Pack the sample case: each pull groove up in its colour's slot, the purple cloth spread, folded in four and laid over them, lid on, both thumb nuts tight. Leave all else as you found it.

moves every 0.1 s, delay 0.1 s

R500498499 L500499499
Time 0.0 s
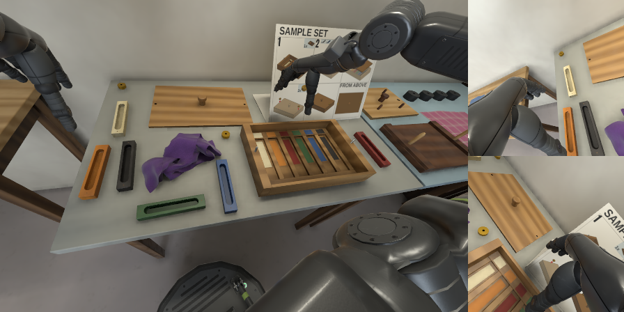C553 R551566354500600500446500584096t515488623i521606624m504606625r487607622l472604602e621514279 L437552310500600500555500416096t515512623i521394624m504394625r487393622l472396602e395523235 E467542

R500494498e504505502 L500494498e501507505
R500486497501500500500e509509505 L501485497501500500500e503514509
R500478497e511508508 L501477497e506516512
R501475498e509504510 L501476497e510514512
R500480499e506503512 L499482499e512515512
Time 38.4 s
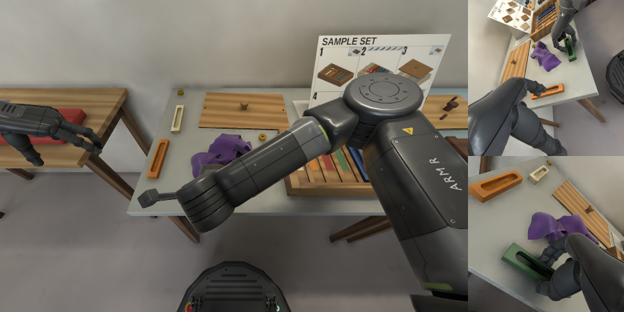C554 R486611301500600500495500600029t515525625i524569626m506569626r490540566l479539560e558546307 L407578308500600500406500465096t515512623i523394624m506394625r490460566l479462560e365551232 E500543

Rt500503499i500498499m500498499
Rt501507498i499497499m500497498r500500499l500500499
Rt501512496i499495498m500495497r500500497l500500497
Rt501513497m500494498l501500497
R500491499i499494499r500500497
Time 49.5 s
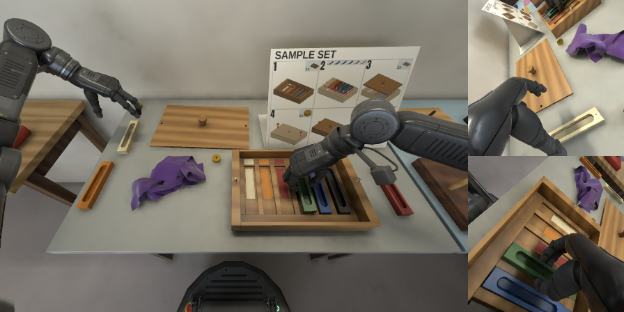C554 R549607306519598498402519498027t515526624i524568625m506568625r490543556l478541551e628551267 L410589357500600500400500494096t515512623i523394624m506394625r490460566l479462560e393559286 E500543

R498501497
R497500498501500502500
R500501499500500510500e506503488
R505503499500500517500
R507502499500500515500
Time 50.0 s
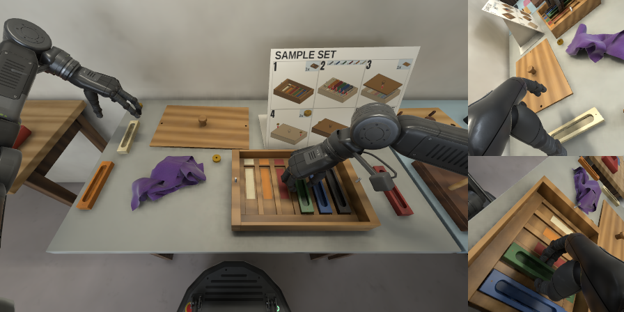C554 R549608306512599502401512499027t515526624i524568625m506568625r490543556l478541551e631553262 L410589357500600500400500494096t515512623i523394624m506394625r490460566l479462560e394559285 E500543

R504501499
hold
hold
hold
hold
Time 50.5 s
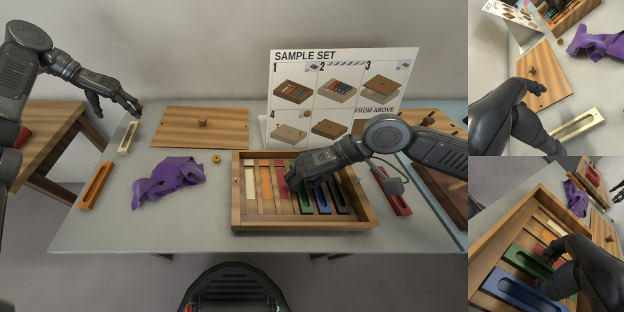C553 R549609306502600502400502499027t515526624i524568625m506568625r490543556l478541551e632554259 L410589357500600500400500494096t515512623i523394624m506394625r490460566l479462560e394559286 E500543

Rt501509498i499496499m500496498 L501509498t500497501i500506501m500503500
Rt500503500i500499500m500498500 L501521498t500492501i500511501m500508500
Rt500499500i500501500m500501500 L500530499t500488501i501514501m500512500
R499496499t500499500i500501500m500501500 L500527500t500488500i501512500m500512500
R500482499t500499500i500502500m500502500 L500517499t500489500i500511500m500512500
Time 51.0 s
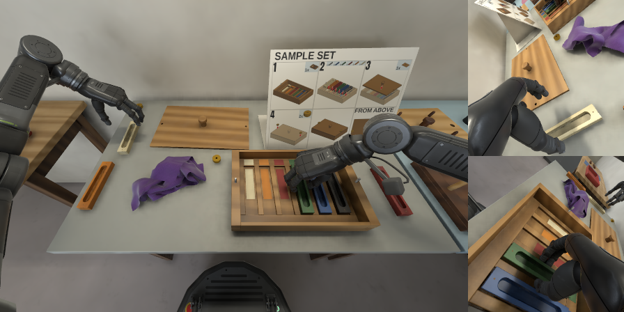C553 R549609306502600502400502499029t515524625i524569625m506569626r490543556l478541551e632554259 L410598357500600500400500494081t515502624i524408626m506404625r490460566l479462560e393563285 E500543

R501466499t500498500i500502500m500502500 L500506499t500488500i500511500m500512500
R509454499m500503500r500499501l500499501 Lt500486500i500512500m500512500
R518452499m500502500r500499502l501498503 Lt500488500i500512500m500512500
R536466499r500498506l501498505 Lt500490500i500512500m500512500
R551483499r500499504 Lt500491500i500513500m500512500
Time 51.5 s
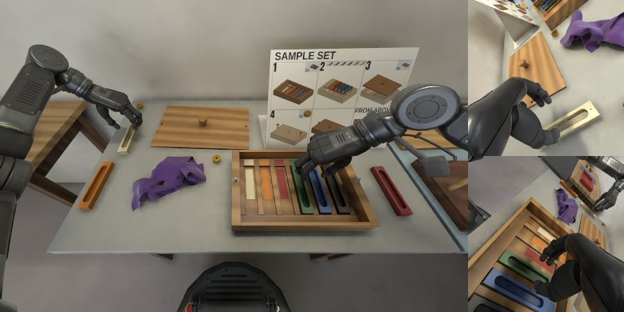C553 R556590306502600502400502499034t515523624i524571625m506572626r490541559l479539554e634550255 L410601357500600500400500494040t515482624i524429626m506425625r490460566l479462560e394565284 E500543

R561495499499499501500r500497504 Lt500491500i500506500m500512500
R563498499r500498503l500500502 Lt500490500i500507500m500507500
R562499499r500499503 Lt500491500m500505500
R562500499l500500502 Lt500498499i500504499m500502499r500500499l500499499
R561500499499499500500l500500502 Lt500495498i499504498m500506498r500499498l500499498
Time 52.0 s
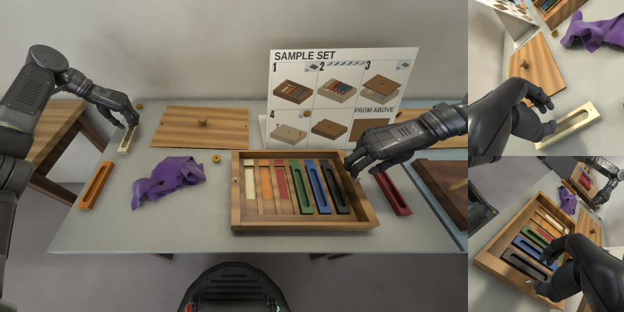C553 R583589306500600502400500498034t515522625i524571625m506572626r490539564l479539557e638550241 L410601357500600500400500494016t515469625i524439626m506437625r490460566l479461560e393565285 E500543

R561499499r500501501 Lt499500500i499500500m501500500r500499500l501500500
R561499499r500501501 Lt500496500i500501500m500501500r501500500l501500500
R557500499r500501501 Lt501493498i500503499m500502499r500500498l500500498
R538500499 Lt501490497i500505498m500504498r500500497l501500497
Lt500502501i500498501m500499501r500500501l500500501
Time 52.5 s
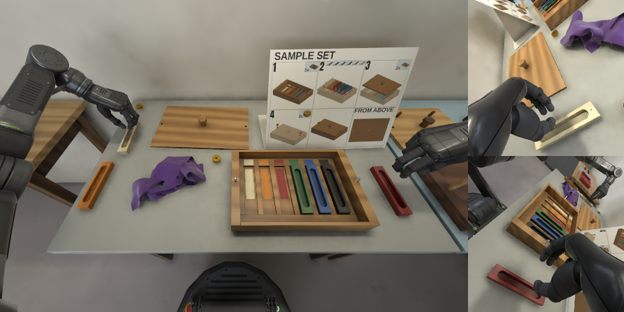C553 R614589306499600501400499497034t515522625i524571625m506572626r490540566l478539559e639550234 L410601357500600500400500494004t516461622i523444624m506442623r490460563l479461557e393565285 E500543

R501499500 Lt500501501i500498501m500499501r500500501l500500501
Lt500497500i500501500m500501500r500499498l500499499
Lt499503501i500498500m500499500r500500501l500500501
Lm500498501
Lm500498501
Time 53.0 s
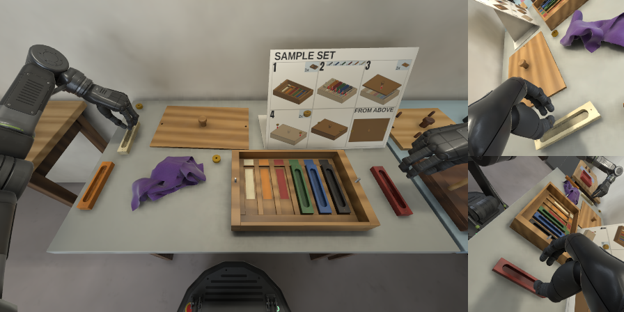C553 R614589306500600501400500497034t515522625i524571625m506572626r490540566l478539559e639550235 L410601357500600500400500494007t515463623i523442625m506441624r490460564l479461558e393565285 E500543

R499499500 L499499498
Lt500501500
hold
R499499499 L499499499
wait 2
L500510500
